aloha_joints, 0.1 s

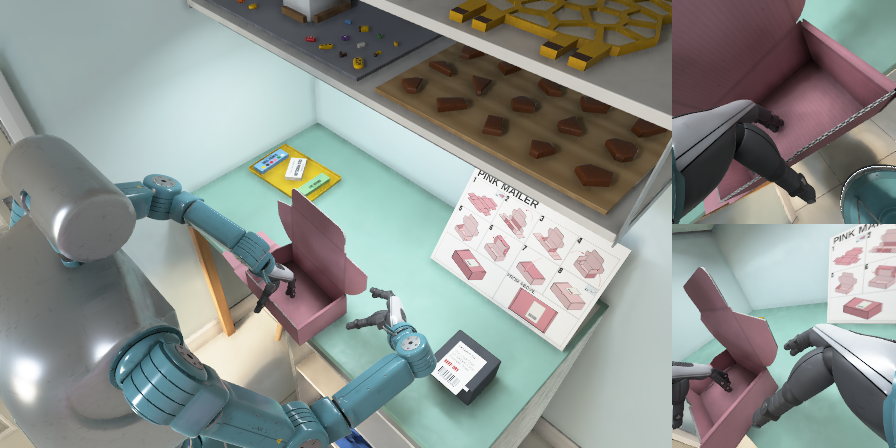R joints 29 21 4 74 79 -81 0, 514 -203 929, -26 83 -50, 96 26 -7, 96, tips 15 -12 123, 21 106 124, 4 106 126. L joints 64 17 -89 96 43 -83 84, 410 19 837, -35 -1 -94, -94 -3 35, 96, tips 15 12 123, 21 -105 124, 4 -104 126. Torso joints 349. Base. Camera 4 -687 1962, 46 51 -73, 73 -69 -3
[1.120, 0.291, -1.555, 1.668, 0.749, -1.452, 1.458, 1.00, 0.015, 0.012, 0.123, 0.021, -0.105, 0.124, 0.004, -0.104, 0.126, 0.503, 0.358, 0.061, 1.290, 1.380, -1.406, -0.007, 1.00, 0.015, -0.012, 0.123, 0.021, 0.106, 0.124, 0.004, 0.106, 0.126, 0.349, 0.000, 0.000, 0.000]

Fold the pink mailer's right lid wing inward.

[1.112, 0.287, -1.552, 1.636, 0.776, -1.432, 1.431, 1.00, 0.015, 0.012, 0.124, 0.021, -0.105, 0.125, 0.005, -0.118, 0.124, 0.365, 0.298, 0.081, 1.518, 1.285, -1.327, 0.133, 1.00, 0.015, -0.012, 0.123, 0.021, 0.105, 0.124, 0.003, 0.106, 0.125, 0.348, 0.000, 0.000, 0.000]
